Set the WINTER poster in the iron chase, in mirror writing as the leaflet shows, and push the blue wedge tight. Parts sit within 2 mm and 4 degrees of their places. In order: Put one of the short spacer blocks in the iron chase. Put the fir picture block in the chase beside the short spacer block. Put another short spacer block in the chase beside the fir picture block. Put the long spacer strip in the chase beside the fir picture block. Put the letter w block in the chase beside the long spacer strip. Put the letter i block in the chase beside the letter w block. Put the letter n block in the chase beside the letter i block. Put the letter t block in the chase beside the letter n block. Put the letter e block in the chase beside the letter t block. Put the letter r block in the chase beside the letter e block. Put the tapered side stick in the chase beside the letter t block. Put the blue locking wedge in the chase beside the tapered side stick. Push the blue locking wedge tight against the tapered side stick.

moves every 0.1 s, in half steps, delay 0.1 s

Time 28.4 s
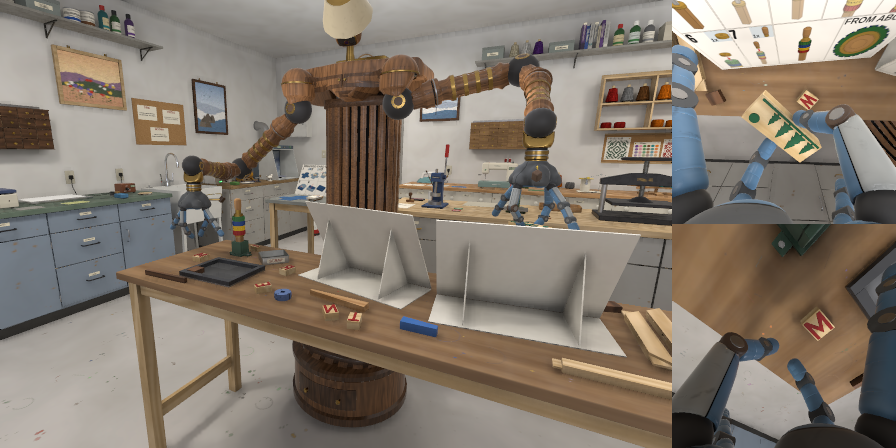C512 R356584612499600496454496411025t500477679i644500660m500521678r356500659e382521716 L642549502501600499404501472040t500530679i635500666m500470679r364500666e672426587

R459492620m500502501 L383476545501526502500e486476480
R469494591r496500496e508452566 L406484536501520502500e487486478
R480496561e475416551 L433488526501514502500e490492481
R486496546r496500496e459394541 L445490521501512502500e490494481
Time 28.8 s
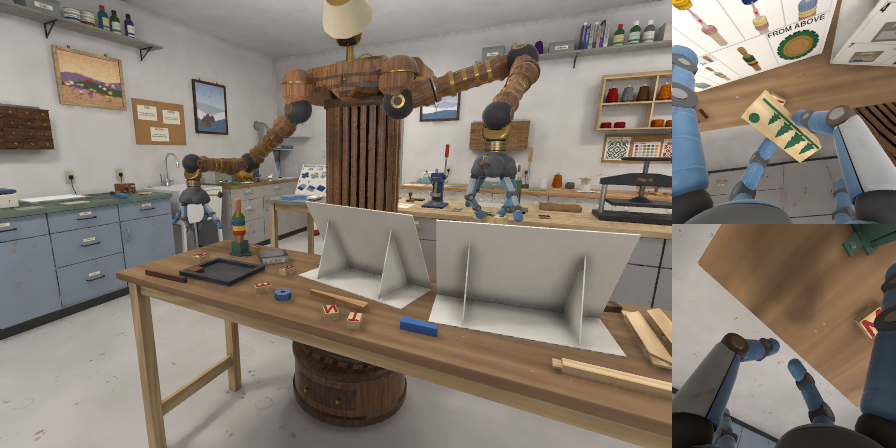C512 R348583637500600498454498411024t500478679i645500658m500522679r357500660e388513734 L618544510501600499400501491040t500530679i635500666m500470679r364500666e669419584

R487496544502500499500r497500497e461394533 L447492522502512500500
R484496546e470406528 L433488528502514500500
R484494546e478414523 L404482537501520502500
R489496534r497500497e486438515 L385480545500524502500
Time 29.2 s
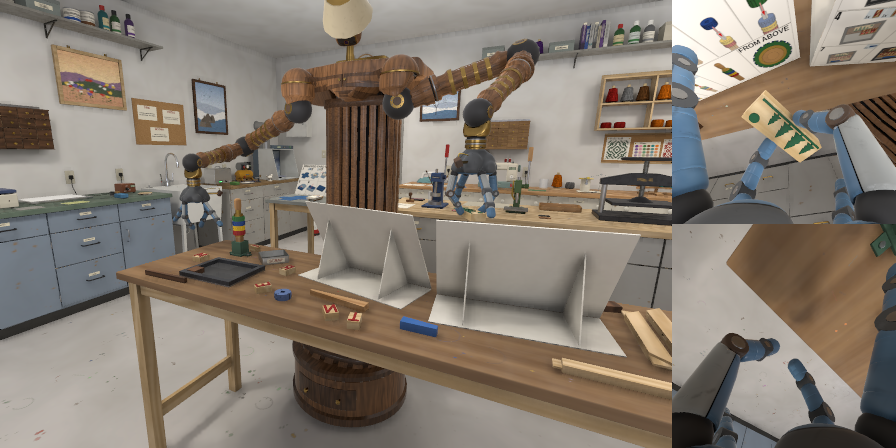C512 R344582646500600500454500411025t500478679i646500658m500522679r358500661e380491742 L604542515501600500400501501040t500530679i635500666m500470679r364500666e666417579

Re493472504 L380478548500526500500
R499500504 L380480548502526500500
Rr497500497 L381480546501526502500
L383480545501526502500e457540417
